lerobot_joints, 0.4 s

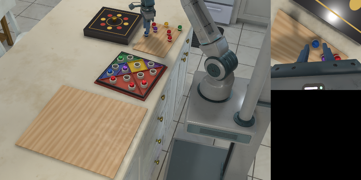R joints 29 37 -18 92 14 54 -81, 476 -365 58, 1 1 -100, 49 -87 0, 37. Torso joints 535. Base. Camera 142 1175 1096, 18 -70 -69, -97 -25 0
{"j1.pos": 28.9, "j2.pos": 36.6, "j3.pos": -18.1, "j4.pos": 91.7, "j5.pos": 14.1, "j6.pos": 53.7, "j7.pos": -81.5, "grip.pos": 34, "t1.pos": 535.3, "forward.pos": 0.0, "left.pos": 0.0, "turn_left.pos": 0.0}

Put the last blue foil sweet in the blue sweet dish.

{"j1.pos": 28.8, "j2.pos": 36.8, "j3.pos": -18.1, "j4.pos": 92.0, "j5.pos": 14.1, "j6.pos": 53.1, "j7.pos": -81.4, "grip.pos": 34, "t1.pos": 535.4, "forward.pos": 0.0, "left.pos": 0.0, "turn_left.pos": 0.0}
